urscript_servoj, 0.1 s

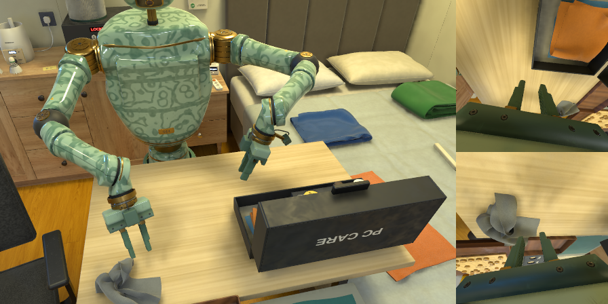R joints 83 19 -77 64 -142 73 8, 704 -106 92, 48 17 -86, -33 94 0, 31. L joints 99 50 -92 94 -100 85 -81, 535 206 151, 0 -36 -93, 99 -11 5, 29. Torso joints 272. Base. Camera 1301 -11 811, -79 17 -59, 21 98 0
servoj([1.4455, 0.3371, -1.3422, 1.1231, -2.4721, 1.2666, 0.1321]) # right
rq_move(183) # right
servoj([1.7263, 0.8706, -1.6142, 1.6411, -1.7453, 1.4883, -1.4055]) # left
rq_move(189) # left
set_torso([0.272])
set_base([0.000, 0.000, 0.0000])

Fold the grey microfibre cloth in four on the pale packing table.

servoj([1.4263, 0.2829, -1.3280, 1.0148, -2.4535, 1.1984, 0.0843]) # right
servoj([1.6597, 0.9495, -1.5539, 1.7467, -1.6568, 1.4236, -1.3815]) # left
set_base([0.000, 0.000, 0.0004])
